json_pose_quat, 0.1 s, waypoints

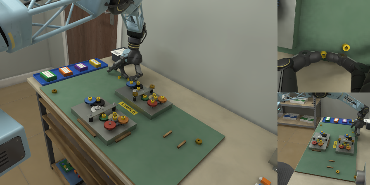R 899 172 22, -11 1 -99, 1 100 0, 9, tips 0 -17 158, 30 125 157, 0 15 161, -30 125 157. Camera 47 -420 596, 72 44 -54, 57 -82 10
{"arm": {"position": [0.899, 0.172, 0.022], "rotation": [0.053, -0.004, -0.999, -0.003], "gripper": 0.009, "thumb": [0.000, -0.017, 0.158], "index": [0.030, 0.125, 0.157], "middle": [0.000, 0.015, 0.161], "ring": [-0.030, 0.125, 0.157]}}

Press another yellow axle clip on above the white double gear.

{"arm": {"rotation": [0.048, -0.007, -0.999, -0.002], "gripper": 0.000, "thumb": [0.000, -0.016, 0.156], "index": [0.030, 0.116, 0.163], "middle": [0.000, 0.009, 0.157], "ring": [-0.030, 0.117, 0.163]}}
